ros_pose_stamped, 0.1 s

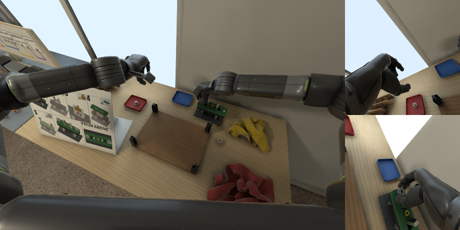R 525 -128 99, 0 -1 -100, 95 31 0, 22, tips 14 28 125, 24 65 126, 6 66 126, -10 40 64, -21 39 57. L 515 130 252, 35 -7 -93, -91 21 -36, 26, tips 15 -18 125, 15 -75 126, 6 -43 74, -10 -40 66, -21 -39 60. Base. Head 2 55. Camera 69 3 625, 56 2 -83, 4 -100 0
right_pose: {position: {x: 0.5250, y: -0.1277, z: 0.0991}, orientation: {x: 0.586, y: 0.811, z: -0.004, w: 0.002}}
right_gripper: {position: 0.0224}
right_thumb: {thumb_x: 0.0145, thumb_y: 0.0280, thumb_z: 0.1246}
right_index: {index_x: 0.0237, index_y: 0.0645, index_z: 0.1257}
right_middle: {middle_x: 0.0064, middle_y: 0.0661, middle_z: 0.1256}
right_ring: {ring_x: -0.0098, ring_y: 0.0398, ring_z: 0.0641}
right_little: {little_x: -0.0213, little_y: 0.0393, little_z: 0.0571}
left_pose: {position: {x: 0.5152, y: 0.1299, z: 0.2517}, orientation: {x: -0.614, y: 0.768, z: -0.138, w: 0.120}}
left_gripper: {position: 0.0260}
left_thumb: {thumb_x: 0.0149, thumb_y: -0.0182, thumb_z: 0.1247}
left_index: {index_x: 0.0154, index_y: -0.0752, index_z: 0.1257}
left_middle: {middle_x: 0.0061, middle_y: -0.0432, middle_z: 0.0740}
left_ring: {ring_x: -0.0099, ring_y: -0.0403, ring_z: 0.0660}
left_little: {little_x: -0.0214, little_y: -0.0389, little_z: 0.0599}
base: {forward: 0.0000, left: 0.0000, turn_left: 0.000}
head: {pan: 0.036, tilt: 0.961}

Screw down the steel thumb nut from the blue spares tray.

right_pose: {position: {x: 0.5253, y: -0.1285, z: 0.0991}, orientation: {x: 0.463, y: 0.886, z: -0.001, w: -0.001}}
right_gripper: {position: 0.0056}
right_thumb: {thumb_x: 0.0149, thumb_y: 0.0309, thumb_z: 0.1245}
right_index: {index_x: 0.0237, index_y: 0.0616, index_z: 0.1255}
right_middle: {middle_x: 0.0063, middle_y: 0.0632, middle_z: 0.1251}
right_ring: {ring_x: -0.0099, ring_y: 0.0399, ring_z: 0.0657}
right_little: {little_x: -0.0208, little_y: 0.0388, little_z: 0.0597}
left_pose: {position: {x: 0.5152, y: 0.1296, z: 0.2521}, orientation: {x: -0.614, y: 0.768, z: -0.139, w: 0.120}}
left_gripper: {position: 0.0261}
left_thumb: {thumb_x: 0.0150, thumb_y: -0.0180, thumb_z: 0.1247}
left_middle: {middle_x: 0.0057, middle_y: -0.0432, middle_z: 0.0734}
left_ring: {ring_x: -0.0099, ring_y: -0.0403, ring_z: 0.0653}
left_little: {little_x: -0.0212, little_y: -0.0389, little_z: 0.0600}
